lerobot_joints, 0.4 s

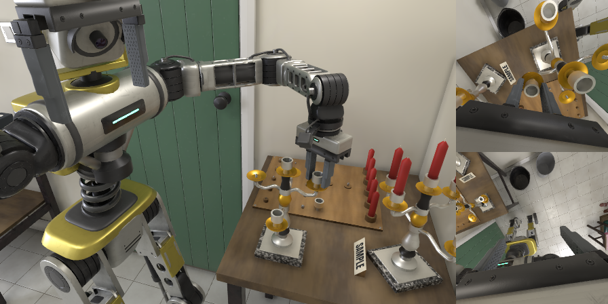R joints 164 40 -116 98 -33 110 -125, 286 -187 533, 0 0 -100, 0 -100 0, 110. L joints 90 44 -83 97 -89 96 -62, 464 196 226, 0 0 -100, -90 44 0, 34. Torso joints 455. Base. Camera 571 -433 648, -41 77 -50, 89 45 -3
{"right_j1.pos": 164.1, "right_j2.pos": 39.8, "right_j3.pos": -115.6, "right_j4.pos": 97.6, "right_j5.pos": -32.9, "right_j6.pos": 109.5, "right_j7.pos": -125.0, "right_grip.pos": 100, "left_j1.pos": 89.8, "left_j2.pos": 43.9, "left_j3.pos": -83.4, "left_j4.pos": 97.3, "left_j5.pos": -89.2, "left_j6.pos": 96.5, "left_j7.pos": -62.5, "left_grip.pos": 31, "t1.pos": 454.6, "forward.pos": 0.0, "left.pos": 0.0, "turn_left.pos": 0.0}

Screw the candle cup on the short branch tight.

{"right_j1.pos": 164.1, "right_j2.pos": 39.8, "right_j3.pos": -115.6, "right_j4.pos": 97.6, "right_j5.pos": -32.9, "right_j6.pos": 109.5, "right_j7.pos": -125.0, "right_grip.pos": 100, "left_j1.pos": 89.7, "left_j2.pos": 43.9, "left_j3.pos": -83.2, "left_j4.pos": 97.3, "left_j5.pos": -89.3, "left_j6.pos": 96.5, "left_j7.pos": -54.5, "left_grip.pos": 31, "t1.pos": 454.6, "forward.pos": -0.1, "left.pos": 0.0, "turn_left.pos": 0.0}
